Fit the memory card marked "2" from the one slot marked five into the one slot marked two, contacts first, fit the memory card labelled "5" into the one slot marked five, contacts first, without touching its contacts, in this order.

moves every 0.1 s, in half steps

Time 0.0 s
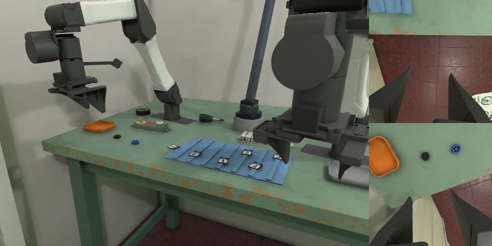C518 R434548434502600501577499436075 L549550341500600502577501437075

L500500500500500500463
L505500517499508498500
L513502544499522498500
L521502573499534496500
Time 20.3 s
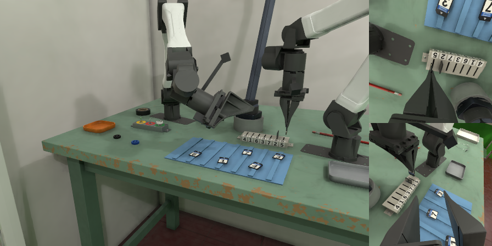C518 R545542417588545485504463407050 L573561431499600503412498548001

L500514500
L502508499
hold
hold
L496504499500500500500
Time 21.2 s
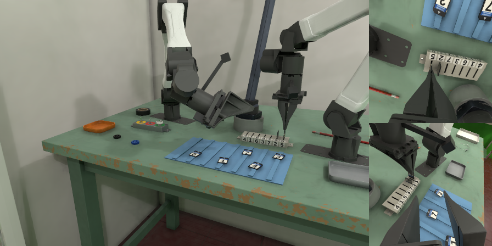C518 R545542417588545485504463407050 L571563431498600502412497547001

hold
hold
L502506501
L503510503
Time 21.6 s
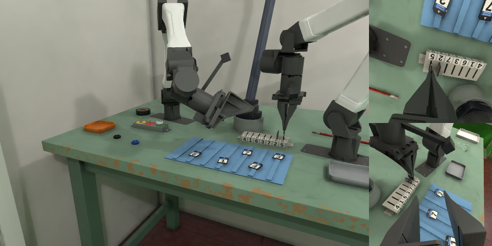C518 R545542417588545485504463407050 L572563432498600503412497547001

L502512501
L502512501501500498500
L500512500
L500510500500500500500
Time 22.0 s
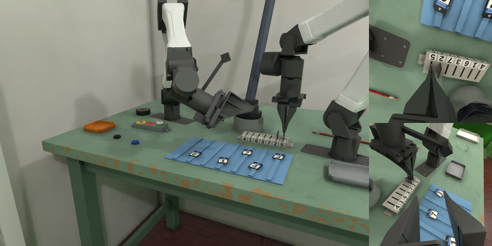C518 R545542417588545485504463407050 L572565432498600504412497547001

L499508498
hold
hold
L497510497
L494518493
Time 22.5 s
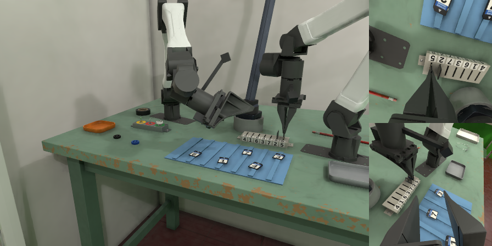C518 R545542417588545485504463407050 L571566431498600503412497547001

L497522497
L500520500
L500510500
L498506501
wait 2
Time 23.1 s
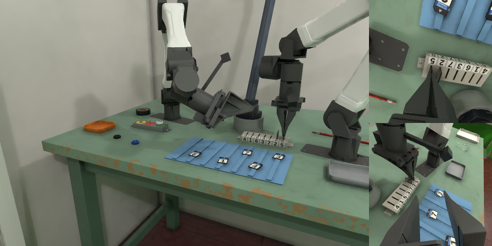C518 R545542417588545485504463407050 L571567431499600504412497547001

L498506501501500502512
hold
hold
hold
L498498501
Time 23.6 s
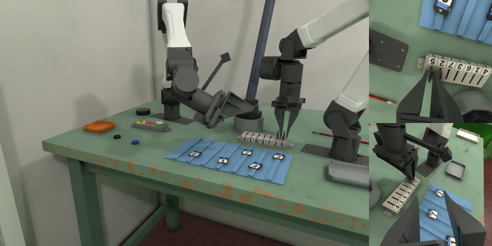C518 R545542417588545485504463407050 L571568431498600504412497547013

L498478501
L500454500
L499430502
L499420502
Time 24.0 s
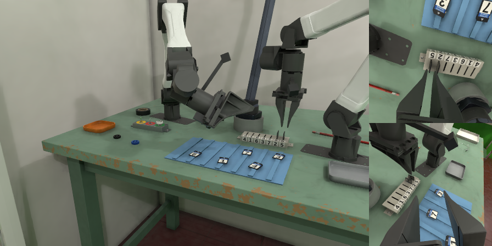C518 R545542417588545485504463407050 L571558431498600504412497547013

L501428502
L502446499
L502470499
L500486500
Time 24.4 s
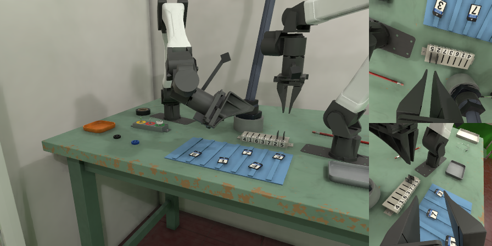C518 R545542417588545485504463407050 L572550431498600504412497547013

hold
hold
hold
hold
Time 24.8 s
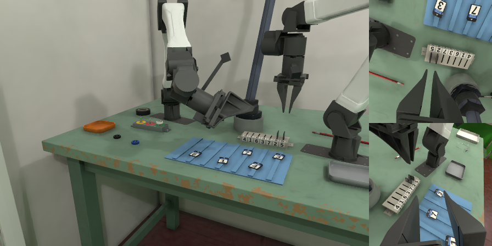C518 R545542417588545485504463407050 L572550431498600504412497547013

hold
hold
hold
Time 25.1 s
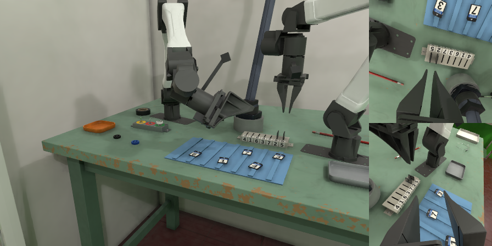C518 R545542417588545485504463407050 L572550431498600504412497547013

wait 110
L499496498
hold
hold
hold
hold
hold
hold
hold
hold
hold
hold
hold
hold
hold
hold
hold
hold
hold
hold
hold
hold
hold
hold
hold
hold
hold
hold
hold
hold
hold
hold
hold
hold
hold
hold
done
